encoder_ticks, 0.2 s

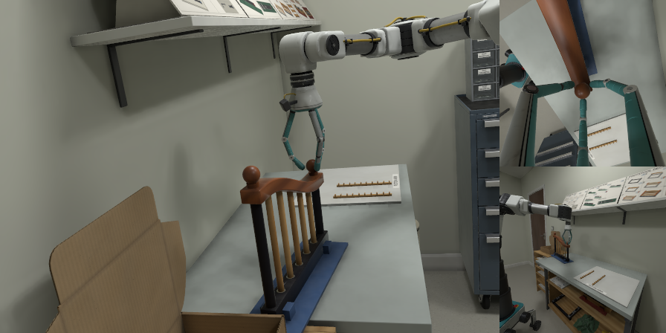R joints 56 80 -55 115 85 -94 117, 463 -470 240, 0 0 -100, 11 -99 0, 37, tips 0 -26 200, 22 11 199, -21 13 199. Torso joints 461. Base. Camera 824 637 560, -17 -95 -25, -97 21 -14
2687,2955,1425,3356,3018,980,3376,37,0,-26,200,22,11,199,-21,13,199,461,0,0,2048

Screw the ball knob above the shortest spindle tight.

2684,2955,1429,3356,3018,979,3046,42,0,-27,199,24,14,199,-24,13,199,461,0,0,2048
